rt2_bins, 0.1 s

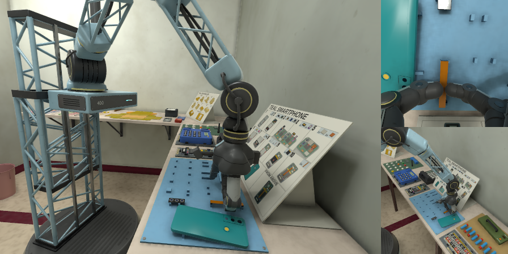R 740 -244 15, -1 2 -100, -22 97 2, 2, tips 0 -14 158, 30 120 162, 0 11 160, -30 115 165. Camera 740 -684 314, -25 94 -22, 96 27 6

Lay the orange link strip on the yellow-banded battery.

0 128 129 133 128 128 128 255 128 128 128 128 128 128 128 128 128 128 128 128
